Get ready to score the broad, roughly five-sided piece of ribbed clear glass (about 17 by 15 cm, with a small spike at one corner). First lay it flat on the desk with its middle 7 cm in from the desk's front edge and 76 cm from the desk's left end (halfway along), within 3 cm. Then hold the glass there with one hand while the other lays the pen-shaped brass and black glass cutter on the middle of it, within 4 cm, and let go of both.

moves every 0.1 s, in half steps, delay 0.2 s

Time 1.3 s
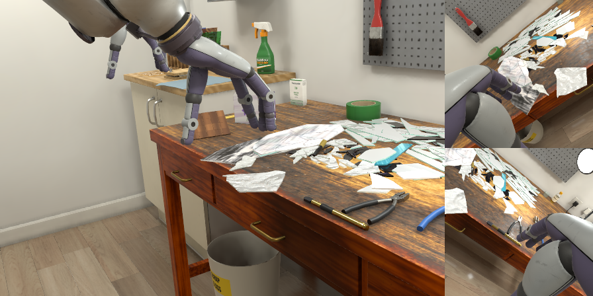C516 R500537430500600500588500548106t516488636i528615637m505616638r482616634 L452522522500600500412500452106t517512636i528385637m506384638r482384634

hold
Lm500501500
Lm500519500r501510502
Lm500542495r504541499
Lm500565476r506569479
Li500501500m500560461r505570459
Lr503543463
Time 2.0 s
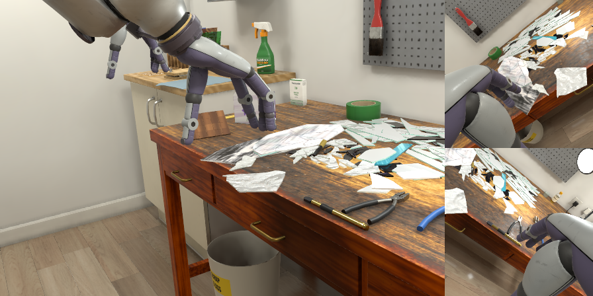C516 R500537430501600500588500548106t516488636i528615637m505616638r482616634 L452522522500600500412500452096t517512636i528385637m506414636r485409636

hold
Lr500505490
Lr500503491
R503502503503498500500t500506501i499494501m500494500r501494500
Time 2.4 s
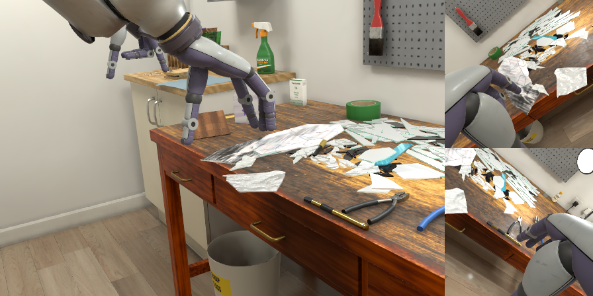C516 R500537430501600500588500548106t516488636i528615637m506616638r482616634 L452522522500600500412500452071t517512636i528386637m505463600r489466596

R506504509506494500500t500511501i499489501m500488500r501488500
R511510517510488502500t500511501i499487500m500488500r501488500
R518518527517482503500t500512500i499489500m500488500r501489500
R521522533521480502500t500511500i499490500m500488500r501489500
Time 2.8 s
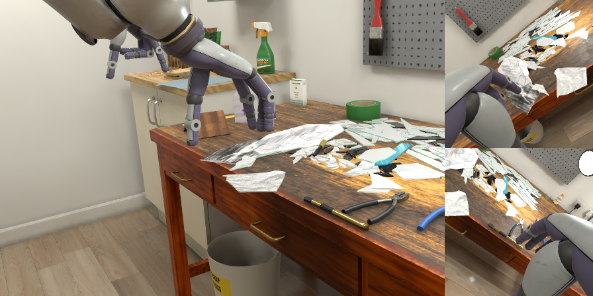C516 R500537431500600503586498551095t517496637i528607639m505608638r483608634 L452522522500600500412500452071t517512636i528386637m506463599r489469588

R521524533524482499500t500511500i499489500m500488500r501488500
R518528533524482496500t500512500i499490500m500488500r501489500
R516536537526482492500t500511500i499490500m500488500r501488500
R513542543527484488500t500510500i499489500m500488500r501488500
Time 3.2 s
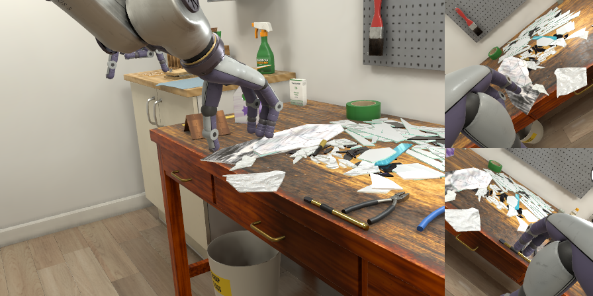C516 R504542439498598518578490562068t517509637i526593638m506593638r484594634 L452522522500600500412500452071t517512636i528386637m506463599r489469588

R508548548529488484500t500509500i499488500m500490500r501489500
R503550552527494476500t500508500i499494500m500495500r500494500
R499554554525498474500t500503500i500496500m500497500r500497500
R495556555523500472500t500503500
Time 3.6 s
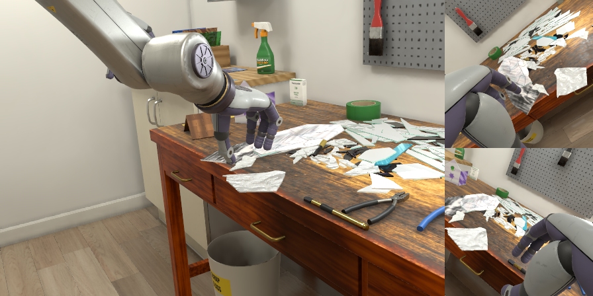C516 R507552450505592538569469566042t517521637i525579638m505579638r486580634 L452522522500600500412500452071t517512636i528386637m506463599r489469588

R492556555523502472500t500502499i500496499m500498499
R489554555520504472500t500502500i500499500m500499500
R486554558519504471500
R488554556520504469500i500501500
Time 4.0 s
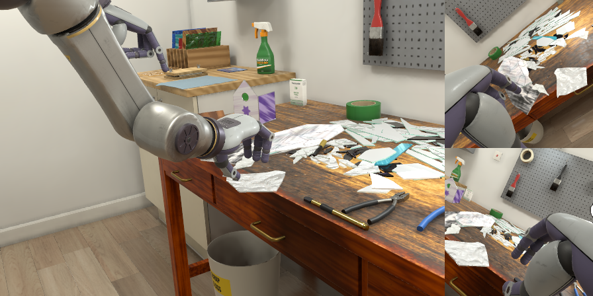C516 R506563462523582553560445558035t517525637i525576638m505577638r486578634 L452522522500600500412500452071t517512636i528386637m505463599r489469588

R488554556522506471500
R486552555522506471500
R484552552522504471500
R482552551522504471500
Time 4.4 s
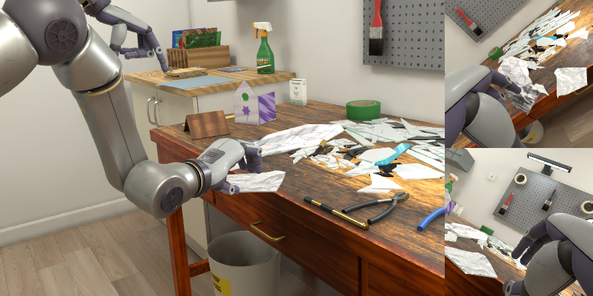C516 R504574475542566562548426546035t517526637i525577638m505577638r486578634 L452522522500600500412500452071t517512636i528386637m505463599r489469588

R482552551520506472500
R484550546519506473500
R484540538516504476500
R485530528513504482500
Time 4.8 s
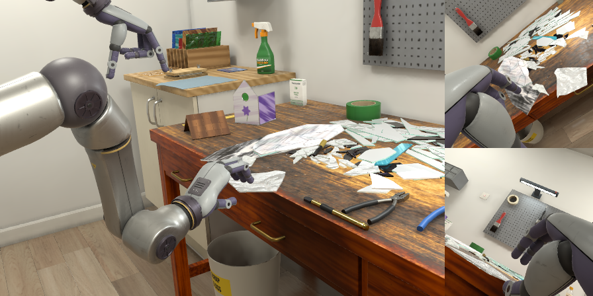C516 R501585486556545569532411532035t517526637i525577638m506577638r486578634 L452522522500600500412500452071t517512636i528386637m505463599r489469588

R490522518509502486500
R494514511506502492500
hold
hold
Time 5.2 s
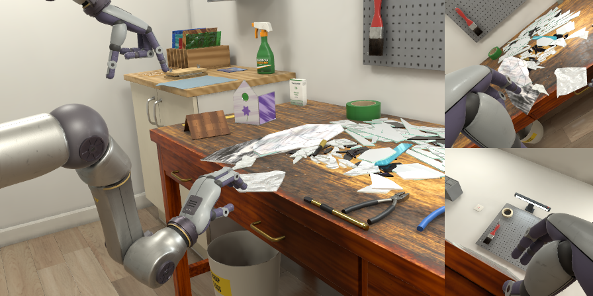C516 R499590492563532571521405524035t517526637i525577638m505577638r486578634 L452522522500600500412500452071t517512636i528386637m506463599r489469588

hold
hold
R506500506t500505500i500496500m500496500r500495500 L507502496t500496501i499507501
R511500512t500506500i500495500m500495500r501494500 L516504490t500491501i499513501
R518502519t500506500m500495500 L527508482500498500500t500488501i499514501
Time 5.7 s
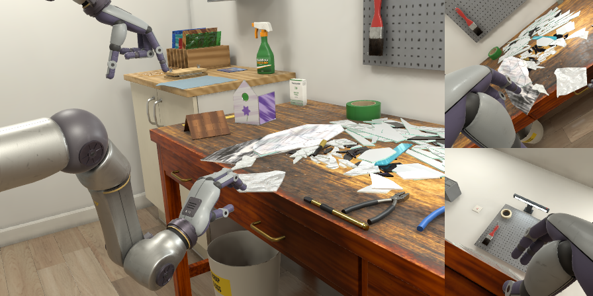C516 R499590492564531571521405523035t517526637i525577638m505577638r486578634 L452522522500600500412500452071t517512636i528386637m505463599r489469588

R521500524t500505500i500495500m500495500r501494500 L537510475t500487500i499512500
R521502524t500505500i500495500m500495500r501494500 L553516466500496500500t500489500i499511493
R518502522t500505500i500495500m500495500r501494500 L564520460501496499500t500490496i499511487
R514500514t500505500i500495500m500495500r501494500 L577526450501496499500t500489489i499512478
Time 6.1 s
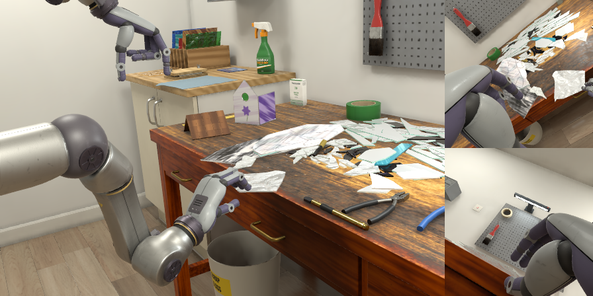C516 R502590496564531571521405523023t517532637i524572638m505571638r486572634 L458524518499600500413499451052t517500637i527401639m505463599r489469588

R508500509t500505500i500495500m500495500r501494500 L583528445500496497500t500486480i499511481
R504502504t500505500i500495500m500495500r501494500 L587532441500494497500t500489483i499511488
Rt500505500i500495500m500495500r501494500 L584532441t500490488i499510496
Rt500505500i500495500m500495500r500495500 L586536439500496497500t500492493i500506499
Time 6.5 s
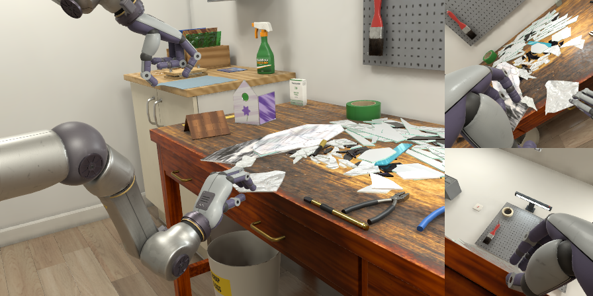C516 R505591499564531571521405523010t517538637i524565638m505565638r487564634 L474529508500600501414500449028t517484627i526417618m505463599r489469588

Rt499506500i500495500m500494500 L584538441500494497500t500491496i500505500
Rt500502499i500499500m500499499r500497500 L583540442t500496498i500504500
Rt501514495i500494497m500496497 L583542442500496500500t500496499
Rt503525489i499488494m500493495 L580544442501494499500i500503498m500501498r500501498
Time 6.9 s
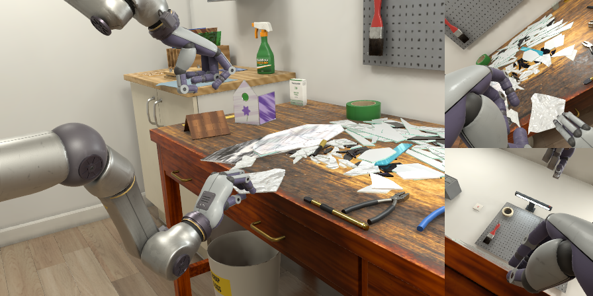C516 R505591500564531571521405523002t517542638i523560638m505561639r488557634 L492537495501600501416501445012t517473614i525426614m506463599r489469588

Rt504531485i499482492m500489495 L579548441500494497500t500500499i500501500m500500499r500501500
R504502499500502500500m500489495r500494497 L579550443500496497500t500500499i500502500m500500499
R511502497500506500500 L579554443500496497500t500496499i499505498m500502496r500501497
R520502495499510501500 L576558449501496499500t500499500i500501500m500500501r500499500
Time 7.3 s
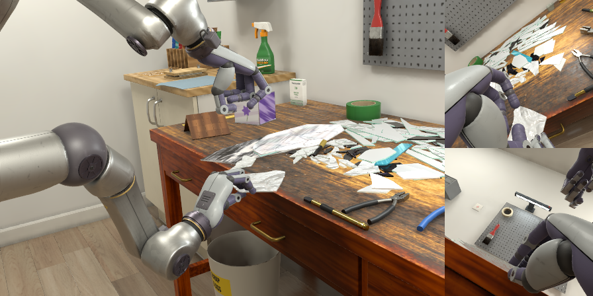C516 R506590499564530571520405523000t517545636i523560638m506561638r488556634 L510547482501600501419502442006t517469613i525430613m506464598r489470587

R528502492499516501500 L573564452501496499500t500500501i500498501r500499501
R534504489499520501500 L569568456500496497500
R536504491500520503500 L566570462500496497500r500500501
R531504492500518503500 L559568468
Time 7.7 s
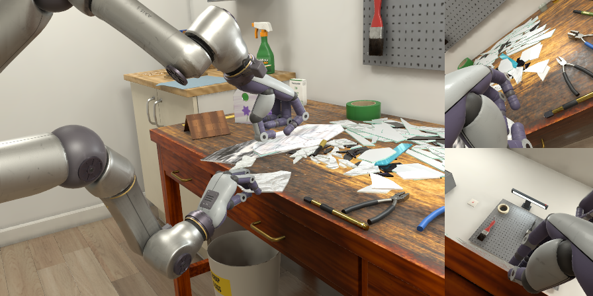C516 R510590498569530566522405521000t517545636i523559638m505560638r488555634 L526560471501600502420502439004t517468612i525432613m506464598r489469587

R524504493499514501500 L550562477
R517504495499510501500 L540556487500498497500
R513504496499508501500 L534550492
L527542496
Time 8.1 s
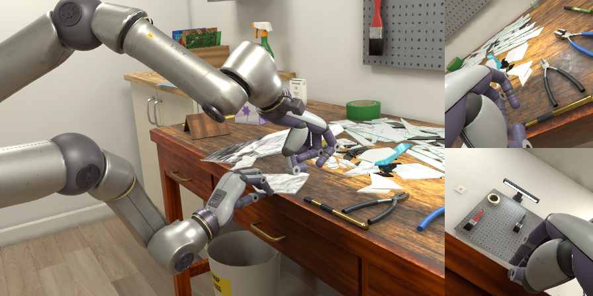C516 R516590496576530557524405518000t517545636i523559638m505560638r488555634 L539575464502600502422503438006t517469613i525430614m505464599r489469588

L520534500
L513522502
Rt503528487m500489494 L510514502
L506508500
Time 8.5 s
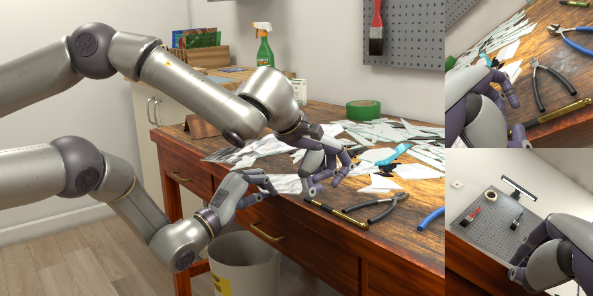C516 R518590496578530554524405518000t517545636i523559638m505560638r488555634 L545584463503600502422503437006t517469613i525430614m506464599r489469588

hold
hold
Rt502521491i499487494m500492496r500497498 L500504500
Rt501507498i500496499m500497499r500499499 L499512499
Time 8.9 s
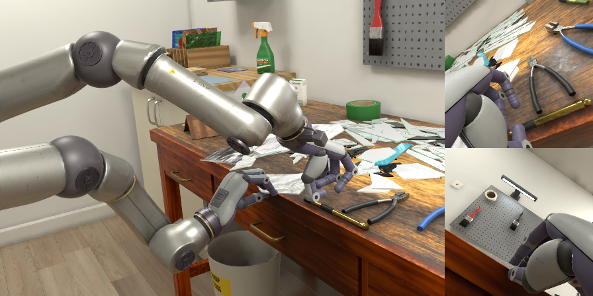C516 R518590496578530554524405518000t517545636i523559638m506560638r488555634 L546586463503600502422503437006t517469613i525430614m506464599r489469588

Rt500499500i500501500m500501500r500501500 L499526499
Rt500499500i500501500m500501500r500502500 L499534499
Rt500498500i500502500m500502500r500503500 L499536499
Rt500498500i500502500r500503500 L501528499
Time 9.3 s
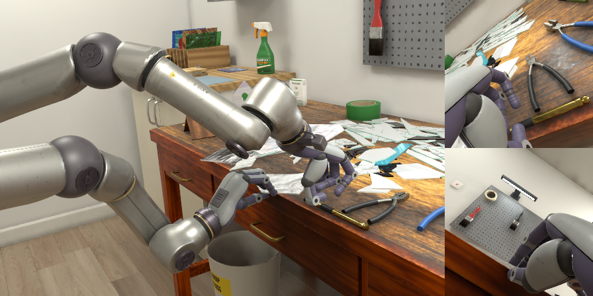C516 R518590496578530554525405518000t517544637i523560638m506561639r488556633 L546589463503600502422504437006t517469613i525430614m505464599r489469588

Rt500495500i500504500m500504499r499507500 L500520500
Rt500495500i500504499m500504499r499509500 L500512500
Ri500504499m500504499 L500506500
Ri500501500m500501500
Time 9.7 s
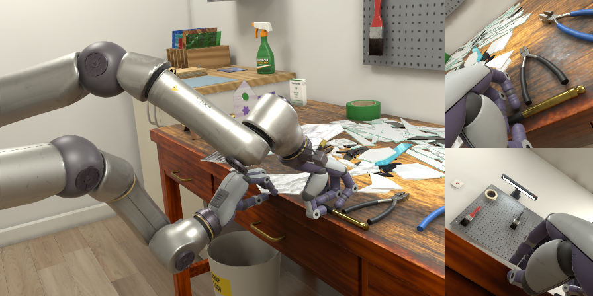C516 R518591496578531554525405518006t517541637i524564638m505564639r487560633 L546595463503600502422503437006t517469613i525430614m506464599r489469588

Rt500499500
Rm500499500
Ri500499500
L500504500
L500506500
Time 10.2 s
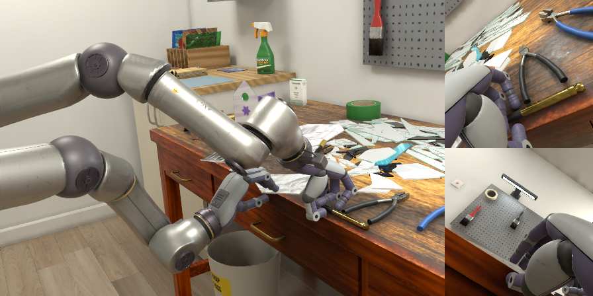C516 R518591496578531554525405518013t517537637i524566638m505567638r487567633 L546596463503600502422504437006t517469613i525430614m505464599r489469588

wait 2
Rt500504500i500495500m500495500r500496500 Lt500495500i499505500
hold
Rt500504500i500495500m500495500r500496500
Rt500504500i500500499m500500499r500496500 Li499505500
Rt499504500i500501500m500501500r500496500 Li499505500
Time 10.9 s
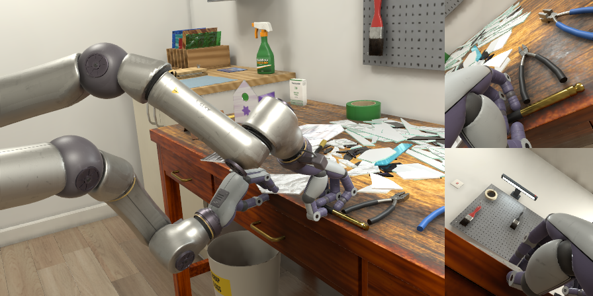C516 R518591496578531554525405518006t517540637i523563638m505563638r487564633 L546596463503600502422504437000t517465612i524434614m505464599r489469588

Rt499504500r500496500 Lt500498500
Rt500504500r500496500 Lt500500501i500500501
Rt501503499i500497499m500498499r500499500 Lt501498499i500502498m500501498r500501498
Rt501509496i499493497m500496498 Lt501495498i500505496m500502495r500502495
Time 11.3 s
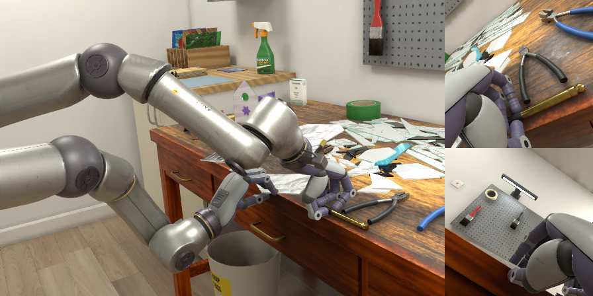C516 R518591496578531554525405518003t516544637i524564638m506564638r487559633 L546596463503600502422504437000t517464612i524438614m506464599r489469588

Rt502515493i499489496m500494497 Lt501493496i499508494
Rt501515493 L500502500t501494497m500502495r500501495
Rr500499500 L499494501t501493497i499509496m500502495r500501495
L499484501m500502495r500501495
